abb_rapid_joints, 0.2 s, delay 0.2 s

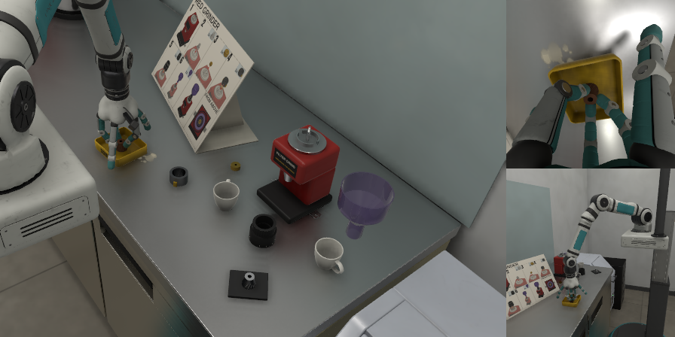R joints -47 68 86 0 26 -75, 438 409 35, -1 0 -100, -52 85 0, 16, tips 0 -15 146, 99 -32 141, 9 12 147, -10 14 146, -89 -29 145. Torso joints 882. Base. Camera -45 -662 975, 50 56 -66, 79 -60 9
MoveAbsJ [-47.1,68.2,85.6,0.5,26.4,-74.8], vmax, fine, tool0;
g_MoveTo 15.6;
Set_thumb [0.0,-15.1,146.5];
Set_index [99.1,-32.4,140.6];
Set_middle [9.4,12.5,146.7];
Set_ring [-9.8,13.5,146.0];
Set_little [-89.4,-29.0,145.2];
Set_torso [881.6];
Set_base [0.0,0.0,0.0];

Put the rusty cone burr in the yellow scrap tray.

MoveAbsJ [-47.1,68.8,85.1,0.5,26.1,-74.8], vmax, fine, tool0;
g_MoveTo 1.0;
Set_thumb [0.0,-9.1,143.4];
Set_index [99.5,-32.8,139.6];
Set_middle [5.3,7.5,143.7];
Set_ring [-5.8,8.6,143.1];
Set_little [-90.0,-28.9,144.5];
